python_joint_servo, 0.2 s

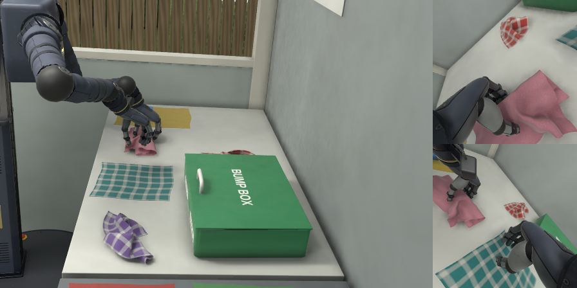R joints 50 81 -85 140 24 -51 64, 365 -249 108, 0 0 -100, 96 28 0, 29, tips 15 25 124, 21 69 126, 4 69 125, -13 69 121, -27 71 109. L joints 16 5 -50 105 -7 -88 44, 437 -21 23, -9 1 -100, -99 10 9, 50, tips 17 2 124, 21 -64 126, 4 -62 126, -13 -60 123, -28 -90 109. Torso joints 748. Base. Camera 187 -1924 832, 25 89 -39, 97 -23 8
right.servo_j([0.867, 1.420, -1.490, 2.450, 0.414, -0.898, 1.122])
right.gripper.move(0.029)
right.move_thumb(0.015, 0.025, 0.124)
right.move_index(0.021, 0.069, 0.126)
right.move_middle(0.004, 0.069, 0.125)
right.move_ring(-0.013, 0.069, 0.121)
right.move_little(-0.027, 0.071, 0.109)
left.servo_j([0.279, 0.088, -0.865, 1.831, -0.117, -1.544, 0.766])
left.gripper.move(0.050)
left.move_thumb(0.017, 0.002, 0.124)
left.move_index(0.021, -0.064, 0.126)
left.move_middle(0.004, -0.062, 0.126)
left.move_ring(-0.013, -0.060, 0.123)
left.move_little(-0.028, -0.090, 0.109)
torso.move(0.748)
base.move(0.000, 0.000, 0.000)

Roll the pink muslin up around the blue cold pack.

right.move_thumb(0.015, 0.024, 0.124)
right.move_index(0.021, 0.069, 0.125)
right.move_ring(-0.013, 0.069, 0.122)
right.move_little(-0.027, 0.072, 0.109)
left.servo_j([0.279, 0.088, -0.865, 1.832, -0.117, -1.545, 0.765])
left.gripper.move(0.034)
left.move_thumb(0.016, -0.027, 0.123)
left.move_index(0.020, -0.050, 0.121)
left.move_middle(0.005, -0.055, 0.123)
left.move_ring(-0.012, -0.055, 0.121)
left.move_little(-0.027, -0.089, 0.109)
